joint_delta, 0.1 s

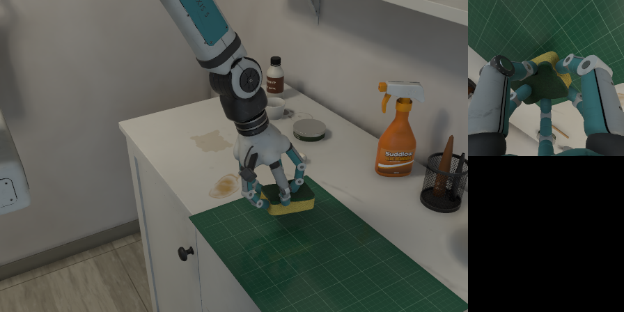R joints 9 36 115 -20 12 -73, 591 -103 82, 27 -12 -95, 13 99 -9, 51, tips 0 -33 147, 33 -11 147, 19 28 147, -20 27 147, -29 -10 146. Torso joints 791. Camera 143 -759 648, 41 75 -52, 87 -49 -2

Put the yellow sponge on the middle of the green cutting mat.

R558513486525494438485t500503499i497501499m499497499r502497499l501500499
